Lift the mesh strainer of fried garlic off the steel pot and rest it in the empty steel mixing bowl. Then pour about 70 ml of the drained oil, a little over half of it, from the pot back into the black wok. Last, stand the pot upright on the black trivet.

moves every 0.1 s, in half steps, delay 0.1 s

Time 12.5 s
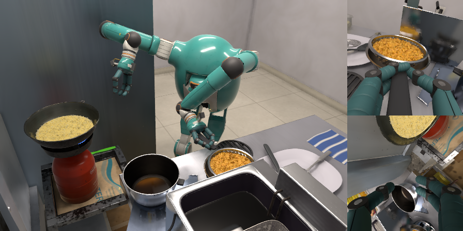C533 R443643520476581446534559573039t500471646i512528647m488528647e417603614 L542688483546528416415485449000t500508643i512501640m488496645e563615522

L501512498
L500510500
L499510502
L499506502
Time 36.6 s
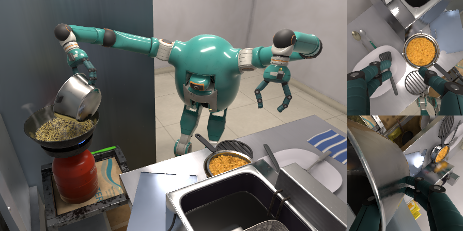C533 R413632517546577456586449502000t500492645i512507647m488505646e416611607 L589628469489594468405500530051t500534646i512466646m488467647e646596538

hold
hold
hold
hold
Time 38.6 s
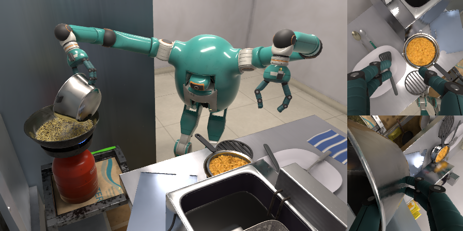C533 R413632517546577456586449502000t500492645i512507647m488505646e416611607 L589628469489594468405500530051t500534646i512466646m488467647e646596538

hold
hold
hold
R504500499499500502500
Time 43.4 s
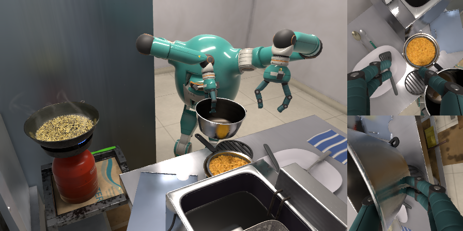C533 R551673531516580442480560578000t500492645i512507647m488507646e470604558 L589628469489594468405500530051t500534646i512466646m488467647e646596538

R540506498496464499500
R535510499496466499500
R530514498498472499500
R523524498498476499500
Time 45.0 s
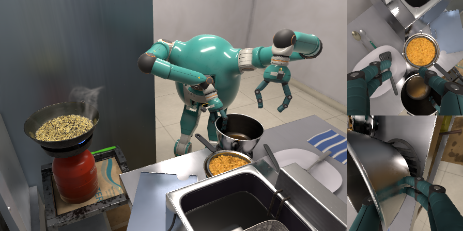C533 R563696530537580453453560565000t500492645i512507647m488507646e472623552 L589628469489594468405499530051t500534646i512466646m488467647e646596538

hold
hold
hold
hold
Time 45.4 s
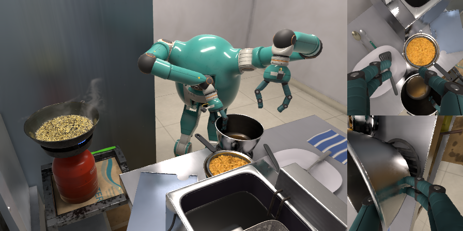C533 R563696530537580452453560565000t500492645i512507647m488507646e472623552 L589628469489594468405499530051t500534646i512466646m488467647e646596538

R498496499497500497500
hold
R499498502t500524485m500488495
hold
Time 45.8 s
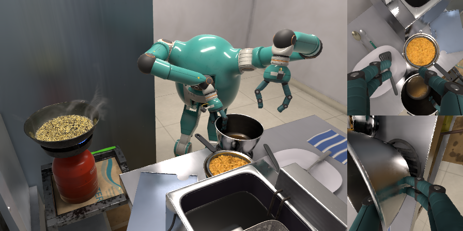C533 R563696530537580452453561564000t500492645i512507647m488507646e472623552 L589628469489594468405499530051t500534646i512466646m488467647e646596538

hold
hold
hold
hold
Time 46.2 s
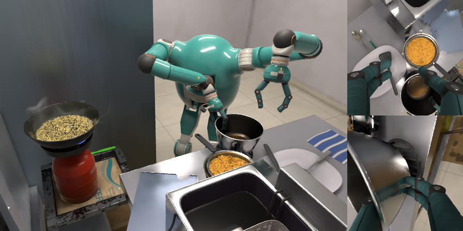C533 R563696530537580452453561564000t500492645i512507647m488507646e472624552 L589628469489594468405499530051t500534646i512466646m488467647e646596538

hold
hold
hold
hold
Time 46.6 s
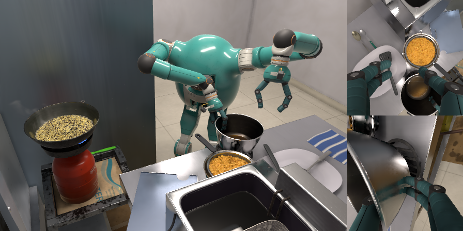C533 R563696530537580452453561564000t500492645i512507647m488507646e472624552 L589628469489594468405499530051t500534646i512466646m488467647e646596538

hold
hold
hold
hold
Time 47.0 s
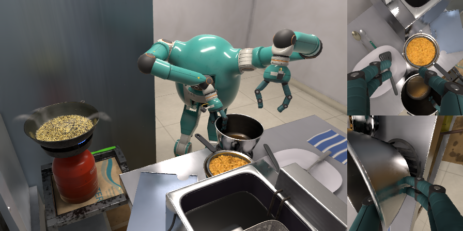C533 R563696530537580452453561564000t500492645i512507647m488507646e472624552 L589628469489594468405499530051t500534646i512466646m488467647e646596538

hold
hold
hold
hold
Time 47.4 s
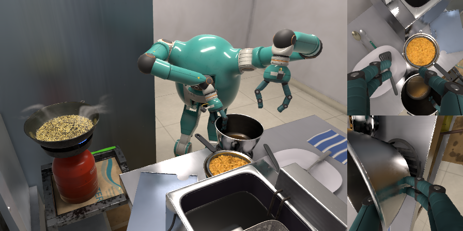C533 R563696530537580452453561564000t500492645i512507647m488507646e472624552 L589628469489594468405499530051t500534646i512466646m488467647e646596538

hold
hold
hold
hold
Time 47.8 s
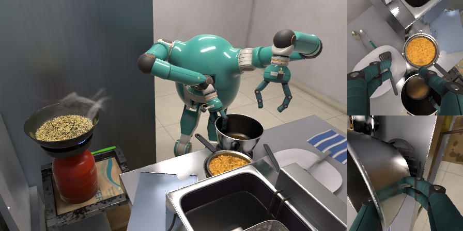C533 R563696530537580452453561564000t500492645i512507647m488507646e472624552 L589628469489594468405499530051t500534646i512466646m488467647e646596538

hold
hold
hold
hold
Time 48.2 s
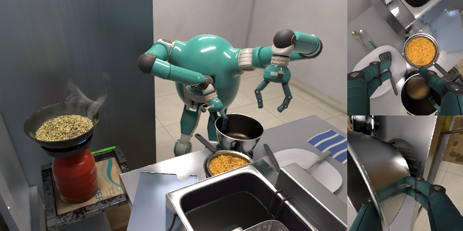C533 R563696530537580452453561564000t500492645i512507647m488507646e472624552 L589628469489594468405499530051t500534646i512466646m488467647e646596538

hold
hold
hold
hold
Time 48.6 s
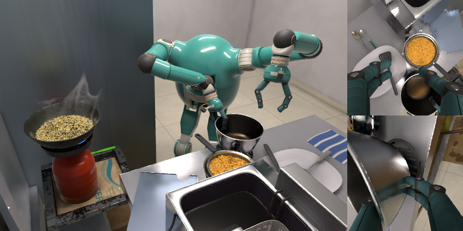C533 R563696530537580452453561564000t500492645i512507647m488507646e472624552 L589628469489594468405499530051t500534646i512466646m488467647e646596538

hold
hold
hold
hold
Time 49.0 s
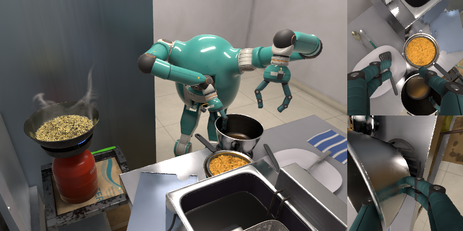C533 R563696530537580452453561564000t500492645i512507647m488507646e472624552 L589628469489594468405499530051t500534646i512466646m488467647e646596538

R500498500499500498500
R500500500
R498502499499500498500
R498506499
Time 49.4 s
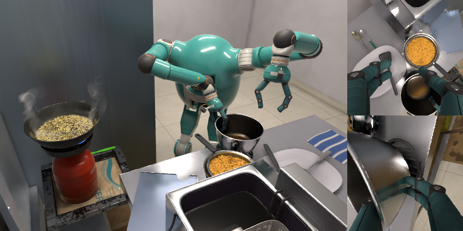C533 R563697530537580453453560565000t500492645i512507647m488507646e472624552 L589628469489594468405499530051t500534646i512466646m488467647e646596538

R499506498499500496500
R499508498
R496508499
R498508501501500498500
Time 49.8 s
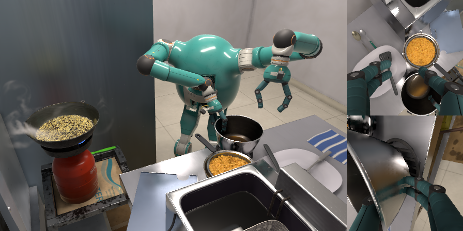C533 R563699529538580453454561565000t500492645i512507647m488507646e471626552 L589628469489594468405499530051t500534646i512466646m488467647e646596538

R500508500
R500508500499500498500
R500508500
R500506500
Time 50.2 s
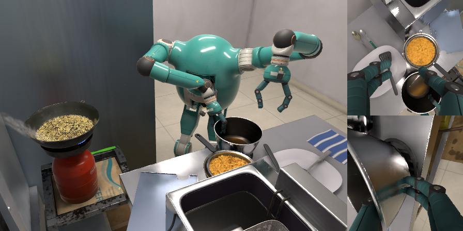C533 R563701530539580454454560566000t500492645i512507647m488507646e471628552 L589628469489594468405499530051t500534646i512466646m488467647e646596538

R500506500
R500506500
R500508500
R498510499
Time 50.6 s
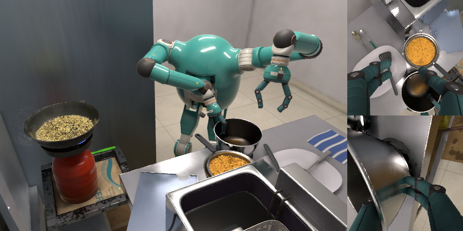C533 R563703530539580454454560566000t500492645i512507647m488507646e471629552 L589628469489594468405499530051t500534646i512466646m488467647e646596538

R498510501
R500498500
R500496500
hold
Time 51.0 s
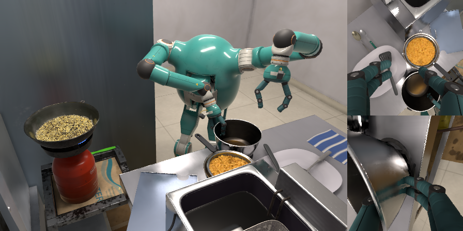C533 R563704530539580454454560566000t500492645i512507647m488507646e471630552 L589628469489594468405499530051t500534646i512466646m488467647e646596538

hold
hold
hold
hold
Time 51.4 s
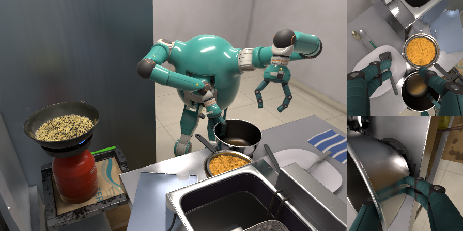C533 R563704530539580454454560566000t500492645i512507647m488507646e471630552 L589628469489594468405499530051t500534646i512466646m488467647e646596538

hold
hold
R500500500500500500500t500520488i500481491m500489495
Rt500509496i500492497m500495498
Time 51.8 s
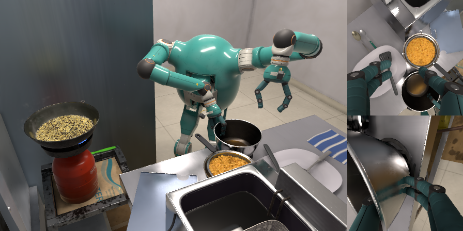C533 R563704530539580454454560566000t500492645i512507647m488507646e471630552 L589628469489594468405499530051t500534646i512466646m488467647e646596538

Rt500499500i500501500m500501500
Rt500498500i500502500m500502500
Rt500497500i500503500m500503500
Rt500497500i500504500m500504500
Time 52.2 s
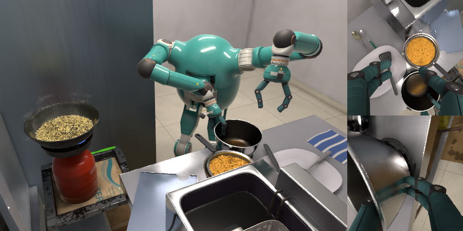C533 R563704529538580454454560566002t500490646i512509647m488508646e471630552 L589628469489594468405499530051t500534646i512466646m488467647e646596538

Rt500490499i500512499m500511500
Rt500480499i500518499m500518500
Ri500517500m500517501
Rt500489500m500512500
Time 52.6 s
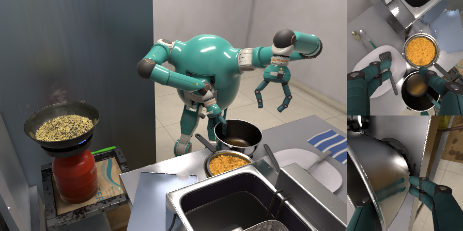C533 R563704530539580454454560566027t500477645i512521646m488521646e471630552 L589628469489594468405499530051t500534646i512466646m488467647e646596538

hold
Ri500502500m500502500
hold
R499494502
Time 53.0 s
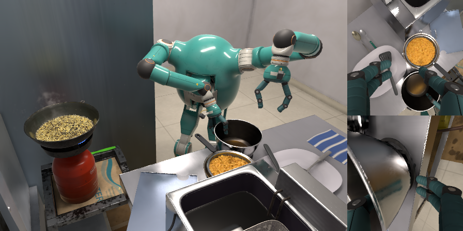C533 R563704530539580454454560566042t500470645i512529647m488529646e471630552 L589628469489594468405499530051t500534646i512466646m488467647e646596538

R497484503
R496468505
R496454507
R493440511
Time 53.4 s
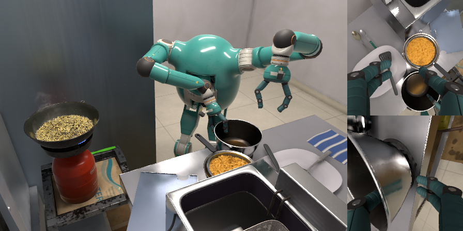C533 R562699530539580454454560566042t500470645i512529647m488529647e470625553 L589628469489594468405499530051t500534646i512466646m488467647e646596538

R491432510
R486430513
R476432512
R462438510
